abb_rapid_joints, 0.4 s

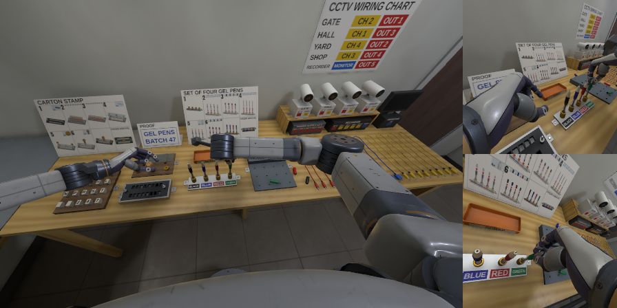R joints 69 22 -86 104 35 -101 105, 539 -54 138, 0 1 -100, 89 -46 0, 2, tips 15 39 124, 23 55 125, 6 57 125, -10 43 56, -22 42 51. L joints 93 71 -127 100 21 23 99, 533 248 175, 3 -73 -68, -92 24 -30, 10, tips 15 -29 124, 15 -64 125, 7 -44 74, -10 -40 66, -21 -39 60. Torso joints 728. Base. Head -7 49. Camera 128 -10 657, 66 -8 -75, -12 -99 0
T_ROB_R: MoveAbsJ [69.3,21.9,-86.2,104.1,34.7,-101.3,104.7], vmax, fine, tool0;
T_ROB_R: g_MoveTo 1.7;
T_ROB_R: Set_thumb [14.7,39.1,123.8];
T_ROB_R: Set_index [23.2,54.9,125.1];
T_ROB_R: Set_middle [5.7,56.8,124.8];
T_ROB_R: Set_ring [-9.9,43.1,55.9];
T_ROB_R: Set_little [-21.8,41.9,50.6];
T_ROB_L: MoveAbsJ [93.2,71.0,-126.7,99.6,21.2,22.8,99.2], vmax, fine, tool0;
T_ROB_L: g_MoveTo 10.0;
T_ROB_L: Set_thumb [15.2,-29.0,124.0];
T_ROB_L: Set_index [15.4,-64.3,124.9];
T_ROB_L: Set_middle [6.5,-43.7,74.1];
T_ROB_L: Set_ring [-9.9,-40.1,66.0];
T_ROB_L: Set_little [-21.0,-39.0,59.5];
Set_torso [727.9];
Set_base [0.0,0.0,0.0];
Set_head [-6.9,48.7];

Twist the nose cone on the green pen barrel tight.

T_ROB_R: MoveAbsJ [69.3,21.9,-86.2,104.0,34.8,-101.3,104.6], vmax, fine, tool0;
T_ROB_R: g_MoveTo 4.2;
T_ROB_R: Set_thumb [14.5,36.8,123.9];
T_ROB_R: Set_index [23.6,56.8,125.0];
T_ROB_R: Set_middle [5.8,58.9,124.8];
T_ROB_R: Set_ring [-10.0,43.3,55.8];
T_ROB_R: Set_little [-21.5,41.9,50.5];
T_ROB_L: g_MoveTo 10.2;
T_ROB_L: Set_thumb [15.2,-28.5,124.0];
T_ROB_L: Set_index [15.3,-64.4,124.8];
T_ROB_L: Set_middle [6.4,-43.6,73.4];
T_ROB_L: Set_little [-20.7,-39.0,59.6];
Set_base [0.0,-0.1,0.0];
